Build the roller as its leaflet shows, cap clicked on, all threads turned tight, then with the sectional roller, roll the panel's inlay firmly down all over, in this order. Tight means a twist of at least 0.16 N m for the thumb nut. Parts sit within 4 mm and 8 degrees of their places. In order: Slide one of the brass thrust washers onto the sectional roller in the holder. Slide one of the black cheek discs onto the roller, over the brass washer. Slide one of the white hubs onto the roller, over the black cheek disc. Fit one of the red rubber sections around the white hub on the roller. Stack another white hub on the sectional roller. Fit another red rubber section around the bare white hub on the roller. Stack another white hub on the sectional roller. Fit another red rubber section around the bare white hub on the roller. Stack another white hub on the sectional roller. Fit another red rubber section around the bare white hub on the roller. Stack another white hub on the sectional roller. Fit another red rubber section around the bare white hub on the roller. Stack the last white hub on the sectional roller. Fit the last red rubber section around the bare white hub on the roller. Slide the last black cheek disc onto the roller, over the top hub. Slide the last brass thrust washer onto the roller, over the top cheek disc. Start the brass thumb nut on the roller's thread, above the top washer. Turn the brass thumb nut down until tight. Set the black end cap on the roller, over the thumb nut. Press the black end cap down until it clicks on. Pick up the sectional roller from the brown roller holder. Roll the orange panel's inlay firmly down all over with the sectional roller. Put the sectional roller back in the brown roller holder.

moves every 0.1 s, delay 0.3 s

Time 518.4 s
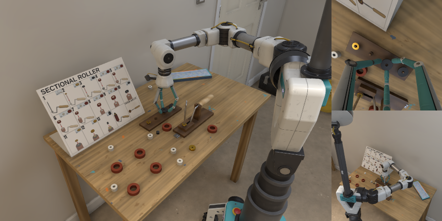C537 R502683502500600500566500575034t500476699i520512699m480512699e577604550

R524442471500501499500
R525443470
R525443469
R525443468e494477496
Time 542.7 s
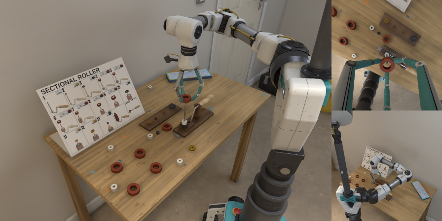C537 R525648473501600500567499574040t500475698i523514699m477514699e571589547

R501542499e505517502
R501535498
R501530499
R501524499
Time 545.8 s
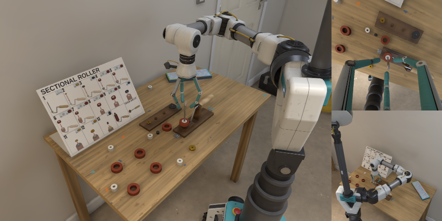C537 R523654472500600500578500562045t500472699i525514699m474515699e571591547

R454541484500516500500t500501500i499499500m501500500
R454541484500516501500t500497501i503502501m499501501
R456540485500516501500
R462537487500512501500
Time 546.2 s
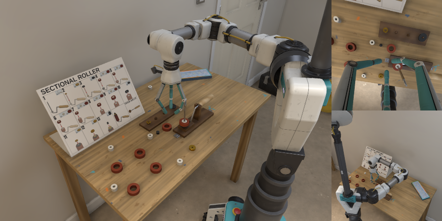C537 R509659468501600500588499548035t500476699i520512699m479512699e560593540

R468532489501508501500
R477525492501504501500
R486518494
R493512496
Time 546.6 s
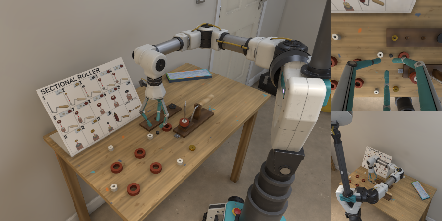C537 R494674463502600499595499531039t500474700i523513700m478513699e550600531

R497507498
R499503499
R500501499500500501500
hold
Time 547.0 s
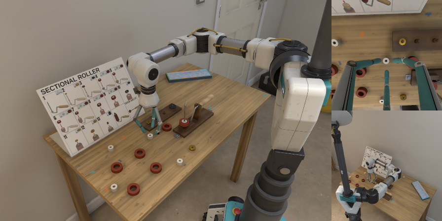C537 R487682461501600500596499528039t500474700i523513700m478513700e546604527

hold
hold
R500505499
R500511499
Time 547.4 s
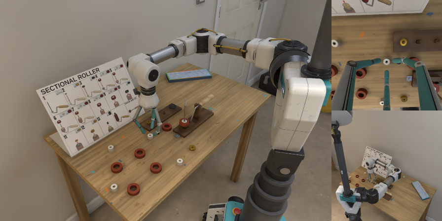C537 R486683461500600500596500528039t500474700i523513700m478513700e546605527

R500517499e501506501
R500517499
R501513499
R501508498
hold
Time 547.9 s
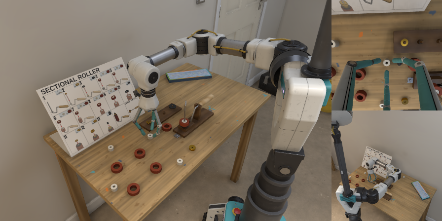C537 R486685461500600500596500528039t500474700i523513700m478513700e546606527

hold
hold
Rt500507500i495497500m505497500
Rt500512500i490494500m510494500
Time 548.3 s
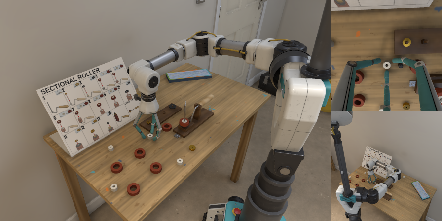C537 R486690461500600500596500528039t500474700i523513700m478513700e545607526

Rt500513500i489494500m510494500
Rt500503499i497498499m503498499
Rt500510496i488493495m512493495
Rt500519492i477486489m523486489
Rt500524490i470482486m530483486
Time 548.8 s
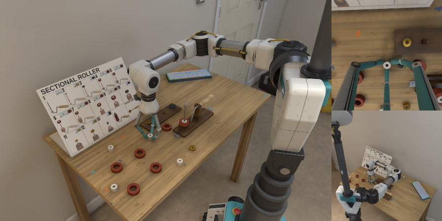C537 R486690461500600500596500528021t500484700i515509700m485509700e545607526

hold
Ri470482486
Rt500521492
hold
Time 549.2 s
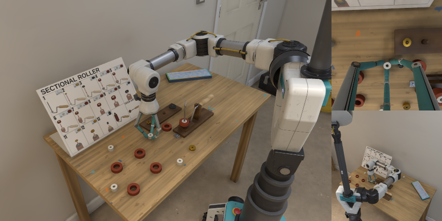C537 R486690461500600500596500528018t500486698i514509699m486508699e545607526

hold
R501493499
R501484500
R504472500499499500500
R508462501499496500500
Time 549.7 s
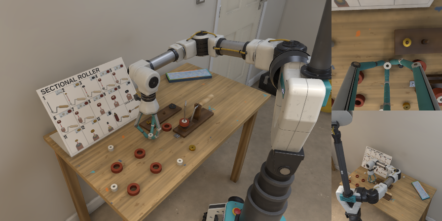C537 R486690461500600500596500528018t500487698i514509699m487508699e545607526

R518453504500491500500
R527446508500485500500
R536444510500482500500
R540444511500480500500
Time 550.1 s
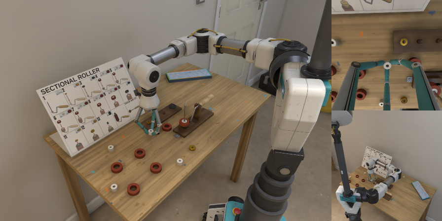C537 R487684461500600500596500528018t500487698i514509699m487508699e546604528

R542446511500480500500
R542446512500480499500
R543447512500480499500e528478519
R543449512501481499500e529476518
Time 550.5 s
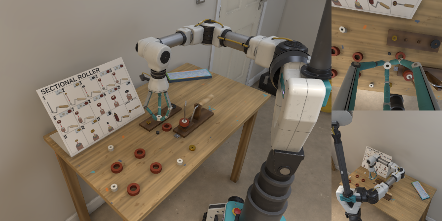C537 R498664465499600499588501547018t500487698i514509699m487508699e553596535

R541456511501484499500e528480516
R537465510500488499500e526488514
R530477508t500520493i469482485m530483486
R523487506500497499500
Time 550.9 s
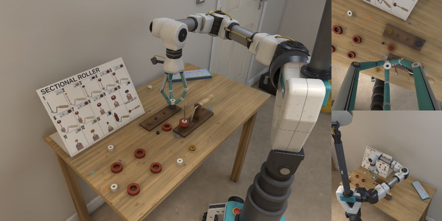C537 R512646469499600499574501567018t500487698i514509699m487508699e563588542

R515493503
R509496501
R505498499
R503499499
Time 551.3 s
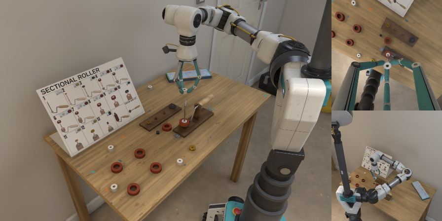C537 R524637473500600499567501574018t500487698i514509699m487508699e570584546

hold
R501499499
hold
hold
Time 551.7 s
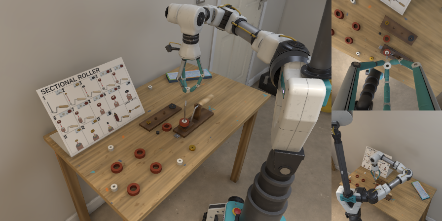C537 R526636473500600499567501575018t500487698i514509699m487508699e572584546

hold
R498506498501500500500
R496513497
R497521497
R499523497
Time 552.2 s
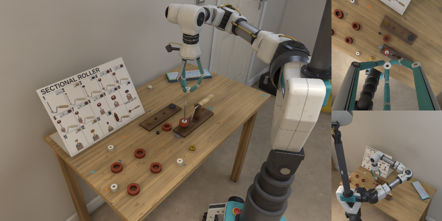C537 R526636474500600499567500574018t500487698i514509699m487508699e572584546

R501521498
R501516499
R500512499
R500509499
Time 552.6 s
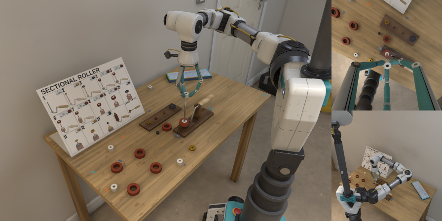C537 R525643473500600500567500575018t500487698i514509699m487508699e571587546

R500508498
R501509498
R501512498
R501515499
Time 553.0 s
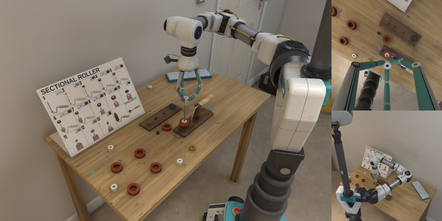C537 R525648473500600500567500574018t500487698i514509699m487508699e571589547

R501518499
R500521499
R501528498e505510503
R501534498
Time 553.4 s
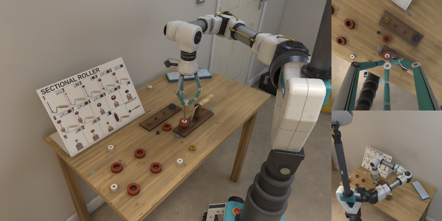C537 R525652473500600500567500575018t500487698i514509699m487508699e571591547

R501537498t500519493m531484485
R500536499
R500530499
R500524498
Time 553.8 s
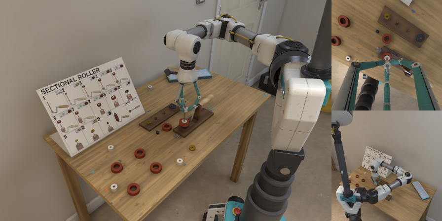C537 R525663473500600500567500575018t500487698i514509699m487508699e572595547

R501516498i468483484m530483485
R501509498t500514495i475487489m523487490
Rt500505498i491495497m508496497
Rt500499500i501500500m500501500
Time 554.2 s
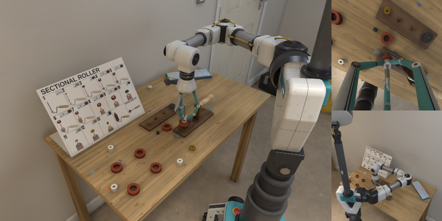C537 R525673473501600500567500574018t500487698i514509699m487509698e572600547

Rt500499500i501500500m499501500
Rt500498500i502500500m499501500
R500499499t500498500i502501500m499501500
Rt500494500i504502500m496502500
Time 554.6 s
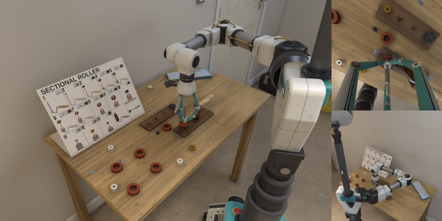C537 R525675473500600500567500574020t500486698i515510699m486509699e572601547

Rt500494501i504502500m495502500
Rt500494501
hold
hold
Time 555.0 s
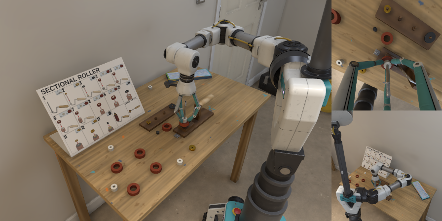C537 R525675473500600500567500574028t500481698i519511699m483511699e572601547

Rm499500500
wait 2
R501489499t500499500
R501477499
R501462498
R500453498t500496500i503502500m497501500
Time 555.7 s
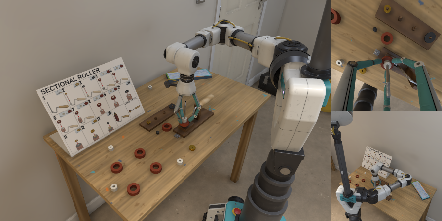C537 R525675473500600500567500575035t500476699i521512699m479513699e572601547

R497445496t500491500i508505500m492504500e496474497
R492444492t500488500i511506500m489506500
R479463481
R466490470
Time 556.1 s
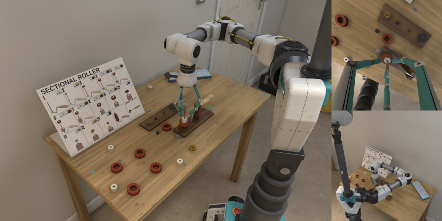C537 R525662473500600500567500574039t500473699i522513699m478513699e572597547

R457514464
R455526462
R456530462
R457531463
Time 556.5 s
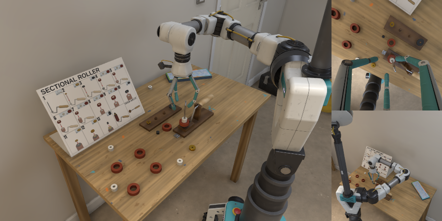C537 R519651468500600500567500574061t500463699i532518699m468518699e564590543

R456531463
R456531463
R456531463
R458532464
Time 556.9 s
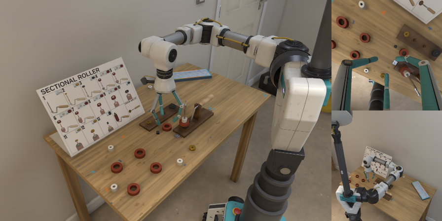C537 R501662454501600500567499574061t500463699i532518699m468519699e548594530

R463529468500500502500
R469526473
R478520481
R485516487
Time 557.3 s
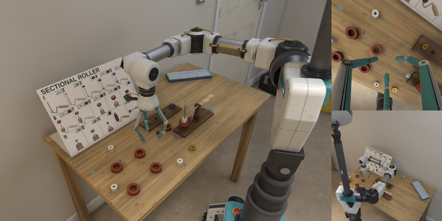C537 R486674441501600500567499575061t500463699i532518699m468519699e537600516

R493511493
R497506496
R499503498
R500501498
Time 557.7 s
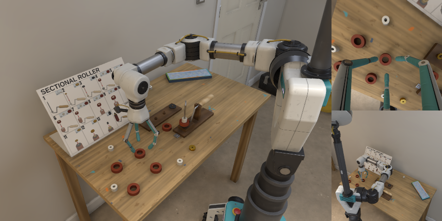C537 R478681435500600500567500574061t500463699i532518699m468519699e531604506

hold
hold
hold
R500505499
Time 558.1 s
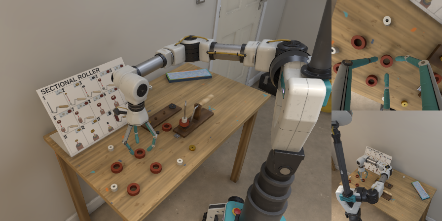C537 R477683434500600500567500574061t500463699i532518699m468519699e531605505

R500511499
R500517499
R500517499
R501513499
R501508499
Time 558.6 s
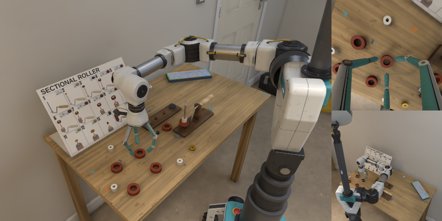C537 R477684434500600500567500574061t500463699i532518699m468519699e531606505

R501504499
hold
hold
Rt500502500i498499500m502499500
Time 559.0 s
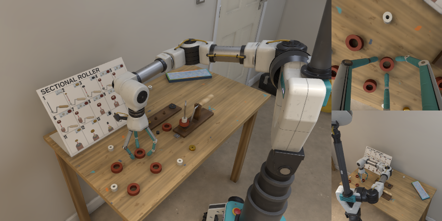C537 R477690434500600500567500574061t500463699i532518699m468519699e531609505

Rt500508500i493496500m507496500
Rt500511500i490494500m510494500
Rt500511500i490494500m510494500
Rt500502500i496498500m503498500
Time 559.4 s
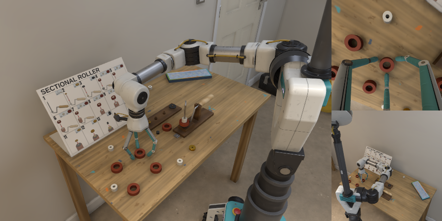C537 R477690434500600500567500574060t500464699i531518699m469518699e531609505

Rt500509497i487493496m512493496
Rt500518494i475486491m524486491
Rt500524492i469483488m530483488
hold
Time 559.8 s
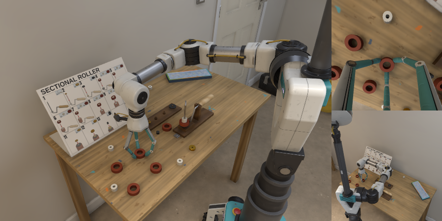C537 R477690434500600500567500574043t500472699i525514700m476514700e531609505

Ri470482488
Rt500521494
hold
hold
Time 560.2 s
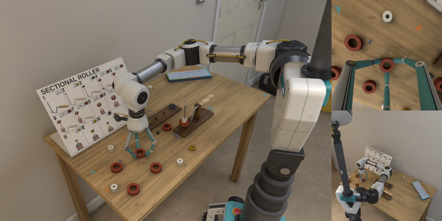C537 R477690434500600500567500574040t500475698i523514699m477514699e531609505

R501493499
R501486499
R503475501
R507467504
R515460511e507478518
R524457518500500499500
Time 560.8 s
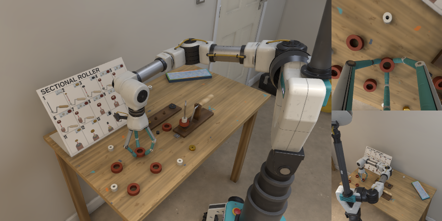C537 R477688434500600500567500574040t500475698i523514699m477514699e531608505

R532458525
R537461528
R539464530
R539465530
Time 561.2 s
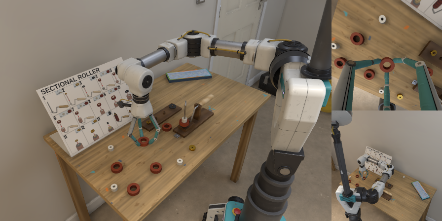C537 R483675439500600500567500574040t500475698i523514699m477514699e533601510

R539465530
R539465530
R539465530
R540465530
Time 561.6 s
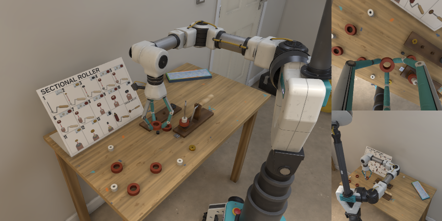C537 R496662449500600500567501574040t500475698i523514699m477514699e542595523

R540466530
R539467530
R536472527
R531479524e534492521
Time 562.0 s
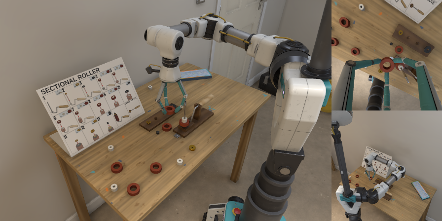C537 R507652459500600500567501574040t500475698i523514699m477514699e553590534

R524486518
R518492513t500520494m530483488
R512495507
R508498504
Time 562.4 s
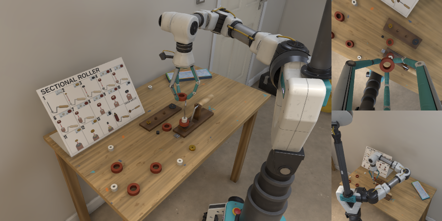C537 R521641470500600500567500574040t500475698i523514699m477514699e565587543

hold
hold
hold
hold
